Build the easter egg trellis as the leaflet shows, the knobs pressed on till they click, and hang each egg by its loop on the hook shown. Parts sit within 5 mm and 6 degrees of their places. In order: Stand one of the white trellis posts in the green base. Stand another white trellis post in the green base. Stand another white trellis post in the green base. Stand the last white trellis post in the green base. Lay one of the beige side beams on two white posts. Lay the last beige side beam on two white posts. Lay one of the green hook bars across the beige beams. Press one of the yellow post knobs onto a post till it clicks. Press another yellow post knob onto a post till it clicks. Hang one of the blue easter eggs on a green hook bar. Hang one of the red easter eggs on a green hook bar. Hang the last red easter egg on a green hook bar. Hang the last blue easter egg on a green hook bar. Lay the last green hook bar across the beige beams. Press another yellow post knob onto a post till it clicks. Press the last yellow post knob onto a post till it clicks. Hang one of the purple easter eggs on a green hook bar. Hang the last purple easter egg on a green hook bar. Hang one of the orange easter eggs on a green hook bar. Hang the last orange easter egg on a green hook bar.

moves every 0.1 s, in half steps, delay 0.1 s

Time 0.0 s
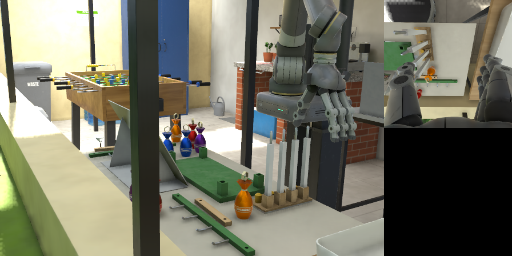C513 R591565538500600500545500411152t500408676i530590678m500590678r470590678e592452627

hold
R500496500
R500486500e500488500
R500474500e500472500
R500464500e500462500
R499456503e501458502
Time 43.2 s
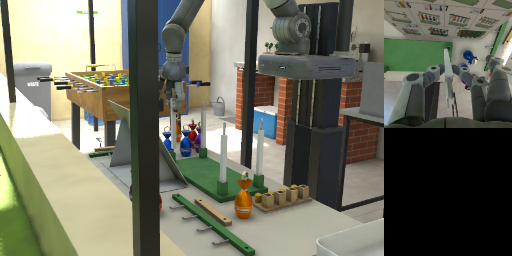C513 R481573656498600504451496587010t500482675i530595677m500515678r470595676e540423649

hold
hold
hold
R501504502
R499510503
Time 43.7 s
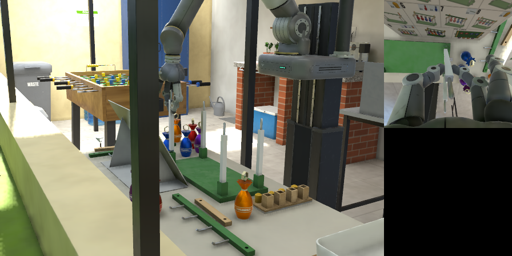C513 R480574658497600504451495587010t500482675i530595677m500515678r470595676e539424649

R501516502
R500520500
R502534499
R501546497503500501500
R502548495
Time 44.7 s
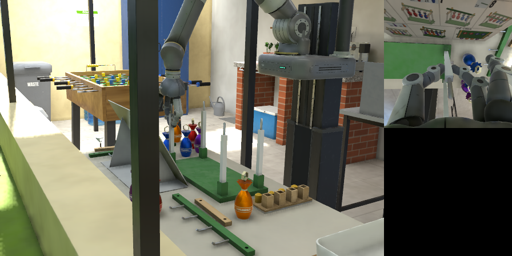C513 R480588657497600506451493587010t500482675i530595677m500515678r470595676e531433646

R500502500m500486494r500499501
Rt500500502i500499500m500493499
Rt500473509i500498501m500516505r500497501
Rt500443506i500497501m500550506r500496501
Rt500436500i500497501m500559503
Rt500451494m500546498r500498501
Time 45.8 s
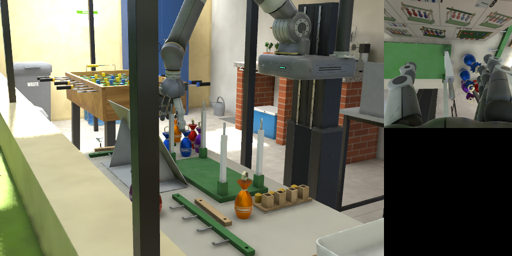C513 R480588657497600506451493587152t500410677i530591678m500588679r470590678e530433646

R498454501t500511500i500488500m500489500r500489500
R500438500t500511499i500489499m500490499r500490499
R499432503t500508500i500489500m500489500r500490500
R489428513t500507500i500488500m500489500r500489500
R473426526500502500500t500506500i500488500m500488500r500488500
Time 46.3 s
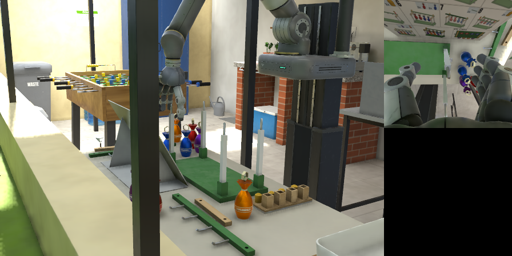C513 R480575657496600506451493587126t500423676i530573678m500573678r470574678e538425647

R454436546t500506500i500488500m500488500r500489500
R442452564501504497500t500507500i500488500m500488500r500489500
R433476573501504497500t500508499i500488500m500488500r500489500
R429500578499506498500t500509499i500488500m500488500r500489500
R433526578498506501500t500510500i500488500m500488500r500488500
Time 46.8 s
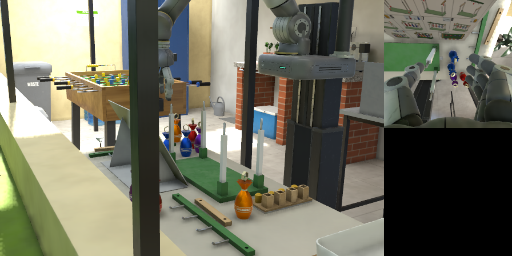C513 R467560671497600506453494588099t500432676i530554678m500554678r470557678e539423654

R438544575498506501500t500511500i500488500m500488500r500488500
R444558569t500511500i500488500m500488500r500488500
R447566566499504503500t500511500i500489500m500489500r500488500
R451572564499506503500t500511500i500495500m500495500r500495500
R453574560499506503500t500512500i500496500m500496500r500494500
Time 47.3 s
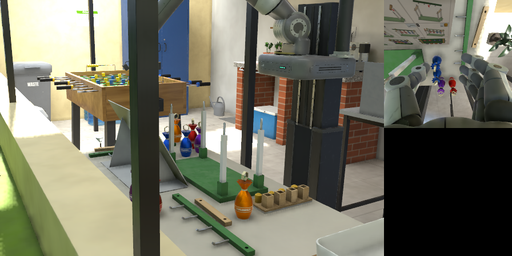C513 R450573692499600505458495591066t500447676i530536678m500537678r470539678e521438664

R453576560499506503500t500512500
R454576562499506503500t500512500
R456576561499506503500t500503499i500498499m500497499r500497499
R457578558t500503500i500499500m500499500r500499500
R456580556501504502500t500503500i500499500m500499500r500498500
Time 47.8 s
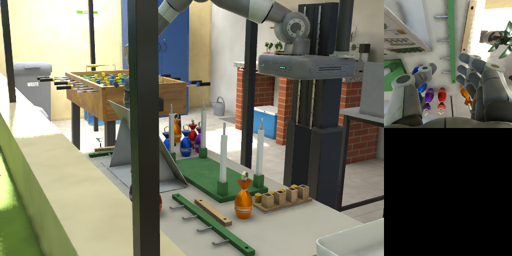C513 R437594709499600504463496593047t500462676i530533678m500532678r470533678e508462676

R457580555t500508499i500497500m500497500r500496500
R462578551t500501500i500499500m500500499r500499500
R469574544t500501500i500501500m500501500r500502500
R480558529500500504500
R488540516
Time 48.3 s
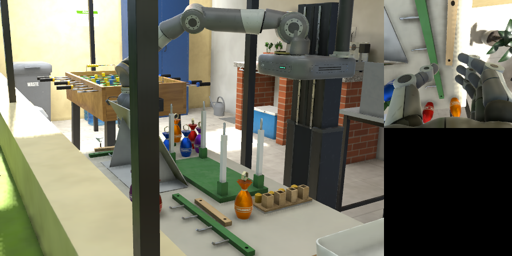C513 R427615724500600504465497594042t500465676i530531678m500531677r470531678e502491688

R494520506
Rm500501500
hold
R499500498
R499500498500500500500 B501500500
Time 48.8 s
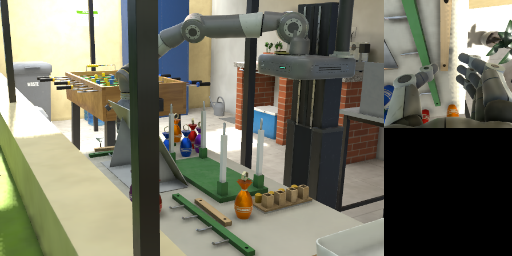C513 R425621726498600504465496594044t500465676i530532678m500532678r470533678e502498691

B510500500
B524500500
B535500500
B535500500
B524500500
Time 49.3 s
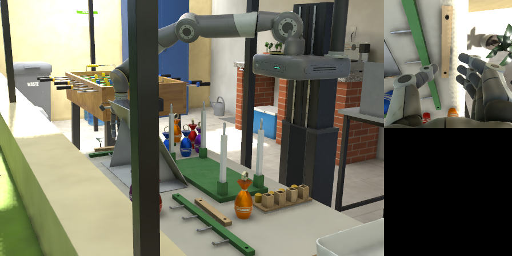C513 R417621721498600503465496594044t500465676i530532678m500533678r470533678e494498687

hold
R505496504
hold
hold
hold
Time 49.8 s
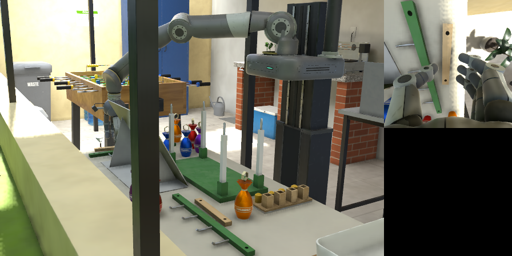C513 R412621719498600504465496594044t500465676i530532678m500533678r470533678e489498684

hold
hold
hold
R502522499
R502544499
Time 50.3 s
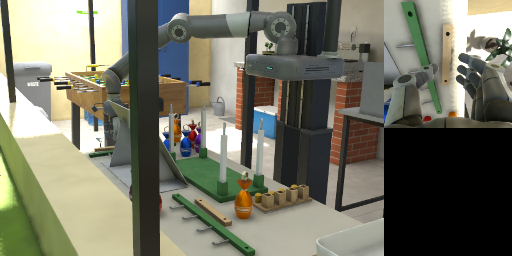C513 R411621719498600504465496594044t500465676i530532678m500533678r470533678e489500684

R502550499
R500538500
R500522500
R500506500
hold
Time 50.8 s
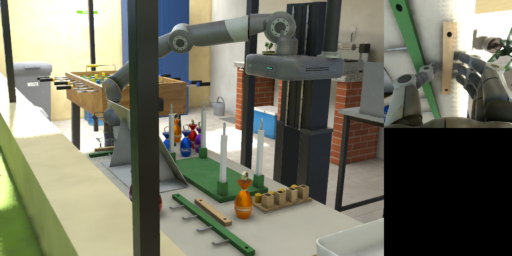C513 R411631719499600503465496594044t500465676i530532678m500533678r470533678e490509686

hold
Rt500508500i500492500m500492500r500491500
Rt500511500i500488500m500488500r500488500
Rt500511500i500488500m500488500r500488500
Rt500511500i500495500m500494500r500494500
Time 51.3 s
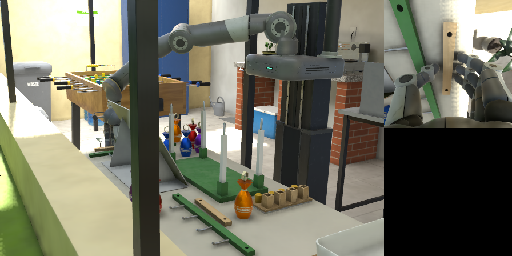C513 R411631718498600503465497594033t500470676i530526678m500527678r470526678e490509686

Rt500504500i500495500m500495500r500494500
Rt500499500i500499500m500499500r500499500
Rt500508497i500495498m500495498r500494498
Rt500518492i500491496m500491496r500491496
Rt500525489i500488495m500488495r500488495
Rm500489496
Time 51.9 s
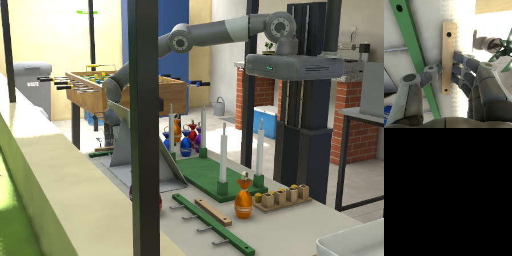C513 R411631719498600503465496594019t500476675i530519677m500519677r470519678e490509686

R503490501i500488496m500489496r500488496
R507470496
R517446489
R532432480
R545426471500498500500
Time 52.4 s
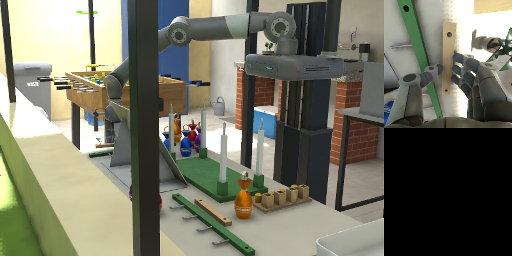C513 R413625718498600504465496594018t500477675i530519677m500519677r470519678e489498683

R552422467
R558418464501496497500
R562418464
R561420462499496498500
R561422462499496498500
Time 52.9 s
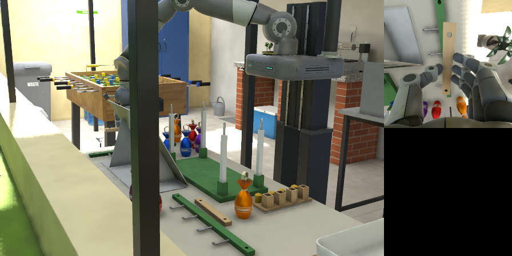C513 R428603709497600504463495593018t500477675i530519677m500519677r470519678e493465674

R563424461500496496500
R565424460500496496500
R563424461501496497500
R566424462499496498500
R567426461498496496500
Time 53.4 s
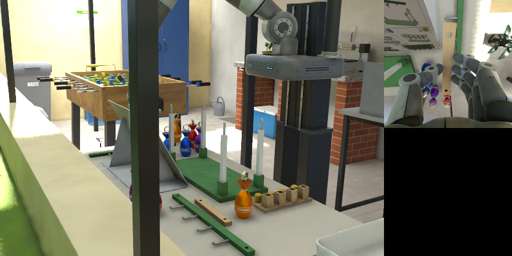C513 R446582698497600504459495591018t500477675i530519677m500519677r470519678e507439666

R566428459500494496500
R567432456
R572436456501496497500
R573440455499496498500
R577446453499496498500
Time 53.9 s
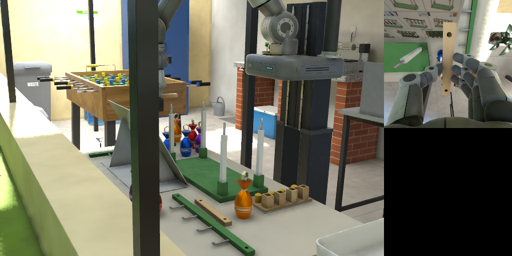C513 R465563686497600504455495589018t500477675i530519677m500519677r470519678e527419660

R580456451501496497500
R585476447501496497500
R585498447
R575522454501498497500
R558538464
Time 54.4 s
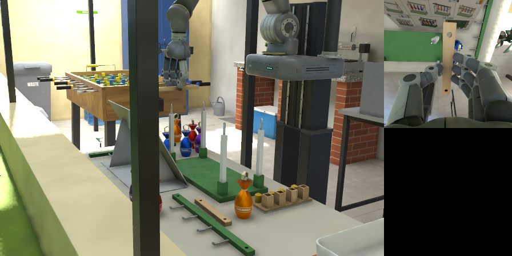C513 R488554672497600504452495588018t500477675i530519677m500519677r470519678e549407657

R533542477
R514532492
R504516500
hold
hold
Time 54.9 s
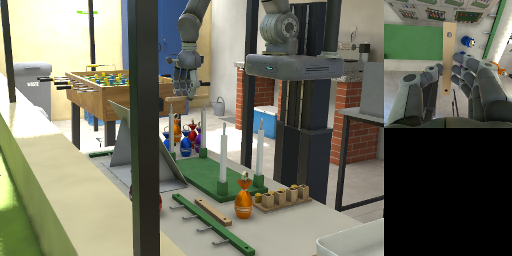C513 R496563667498600504452495587018t500477675i530519677m500519677r470519678e547408654

hold
R500512500
R502526499
R502536499
R500540500
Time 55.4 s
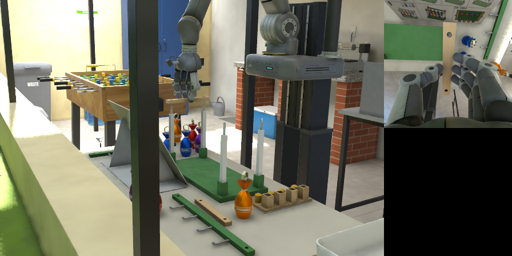C513 R497565667498600504452495588018t500477675i530519677m500519677r470519678e544410654

R500542500
R500540500
R500524500498498501500
hold
hold
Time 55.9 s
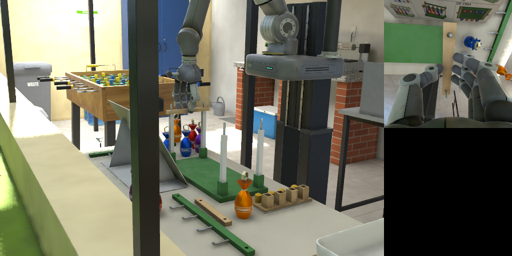C513 R496575667498600504451496587018t500478674i530519677m500519677r470519678e534415654

hold
Rt500517494i500490497m500491498r500490497
Rt500506498i500497499m500497499r500497499
Rt500499500i500501500m500501500r500501500
Rt500498500i500502500m500502500r500502500
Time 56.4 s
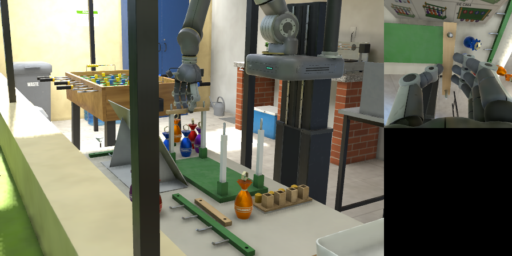C513 R497575667498600504451496587019t500477675i530519678m500519677r470519678e534415654

Rt500498500i500503500m500503500r500503500
hold
Rt500499500
Ri500502500m500502500r500503500
Ri500502500
Rt500499500i500502500m500502500
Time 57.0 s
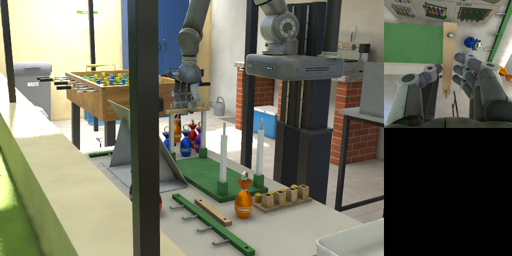C513 R497576667498600503451496587026t500474675i530523678m500523678r470524678e534415654

hold
Rt500499501i500501500r500501500
Rt500499501m500501500
R500496500t500495500i500505500m500505500r500505500
R498478501t500495500
R499456498t500496500
R498438480r500501500
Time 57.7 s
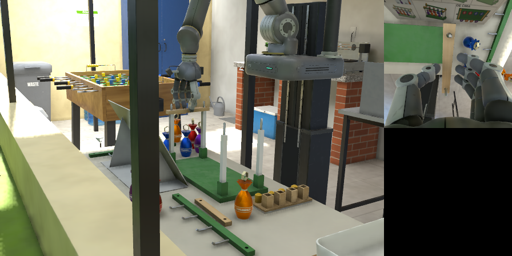C513 R496572667498600503451496587036t500469676i530529678m500529678r470529678e536414654

R499432457502496499500
R498440430502490499500
R497454411502486499500
R496466402500480500500
R496474397500474500500
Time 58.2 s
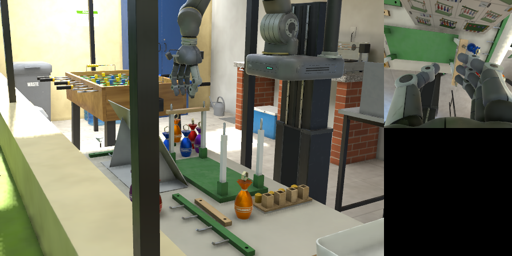C513 R496556650497600504444495583037t500469676i530530678m500529678r470530678e553406650

R497482395499468498500
R499490394499466498500
R497496395499466498500
R497502395500464500500
R500510395498464501500
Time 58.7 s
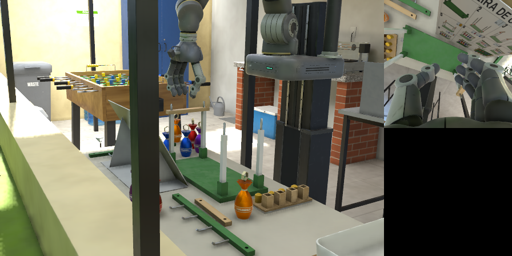C513 R495553620497600503421495561037t500469676i530530678m500529678r470530678e556407643

R500516395497464499500
R501524399497466499500
R505530401498466501500
R512538402498464501500
R517544406498464501500
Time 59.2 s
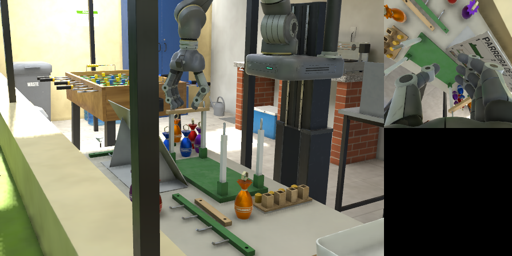C513 R496559592496600502405496531037t500469676i530530678m500529678r470530678e551414629

R523552412498466501500
R527556417498466501500
R535560422497464499500
R537564427497464499500
R540570435498466501500
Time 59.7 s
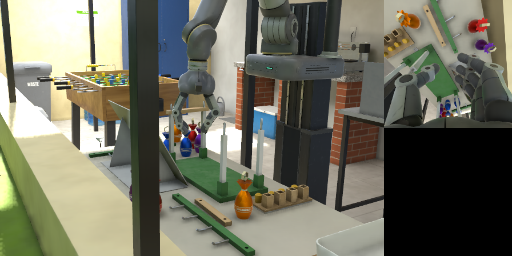C513 R504575568496600500400496497037t500469676i530530678m500529678r470530678e546426614

R541574441498466501500
R540580448498466501500
R537586455498468501500
R533592464498472501500
R528596471498478501500
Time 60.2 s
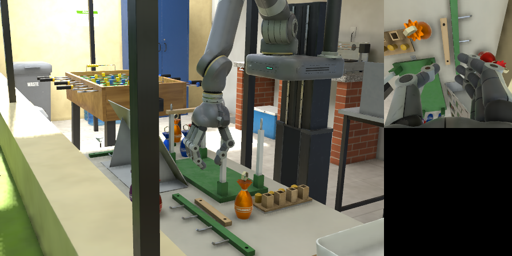C513 R515597552496600499406496465037t500469676i530530678m500529678r470530678e544442598

R519594480498484501500
R512586489498490501500
R505566497
R501544502
R499520503497500499500
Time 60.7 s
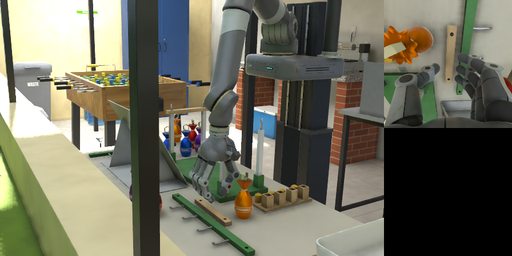C513 R519620548496600499411496455037t500469676i530530678m500529678r470530678e542461588

R498504501
R498500501500500500500
hold
hold
R499514503
